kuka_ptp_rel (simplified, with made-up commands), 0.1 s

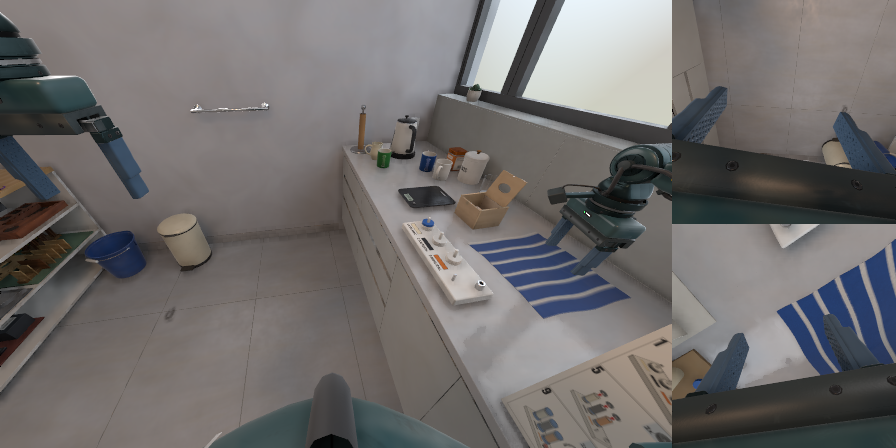R joints 111 73 -115 80 -83 87 -76, 453 -511 208, 0 0 -100, 99 -14 0, 78. L joints 143 61 -114 103 -60 108 -138, 377 317 420, 0 0 -100, 0 100 0, 110. Torso joints 423. Base. Camera 113 -1 563, 79 -1 -62, -1 -100 0

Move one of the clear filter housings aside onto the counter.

R: PTP_REL {A1 0.22, A2 0.43, A3 0.05, A4 0.45, A5 -0.15, A6 0.10, A7 0.06}
L: PTP_REL {A1 0.30, A2 0.18, A3 0.12, A4 0.41, A5 0.14, A6 0.14, A7 0.32}
SET_base({forward -1.4, left -0.5, turn_left -0.13})
